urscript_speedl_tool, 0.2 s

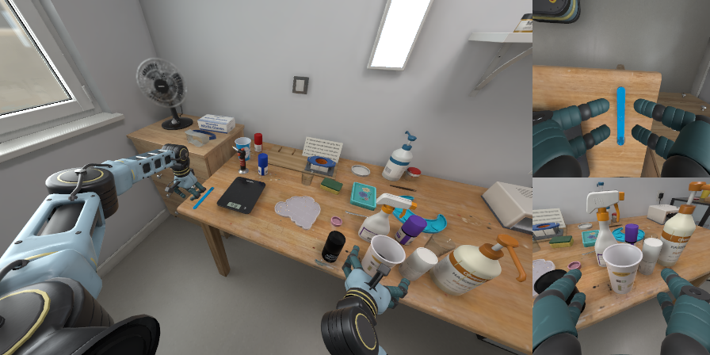R 286 481 208, 66 39 64, 70 -1 -72, 104, tips 19 -60 131, 19 60 131, -19 60 131, -19 -60 131. L -323 554 545, 0 100 0, -94 0 35, 25, tips 19 21 109, 19 -21 109, -19 -21 109, -19 20 109. Base. Head 23 39. Camera 618, 0 63 78, 100 0 0

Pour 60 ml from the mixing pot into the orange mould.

speedl(in_tool([-0.011, -0.001, 0.035, 0.00, -0.04, 0.01]), a=5) # right
rq_move(18) # right
set_thumb([0.000, 0.000, 0.000]) # right
set_index([0.000, 0.000, 0.000]) # right
set_middle([0.000, 0.000, 0.000]) # right
set_ring([0.000, 0.000, 0.000]) # right
speedl(in_tool([0.000, 0.000, 0.000, 0.00, 0.00, 0.00]), a=5) # left
rq_move(196) # left
set_thumb([0.000, 0.000, 0.000]) # left
set_index([0.000, 0.000, 0.000]) # left
set_middle([0.000, 0.000, 0.000]) # left
set_ring([0.000, 0.000, 0.000]) # left
set_base([0.000, 0.000, 0.00])
set_head([0.00, 0.00])
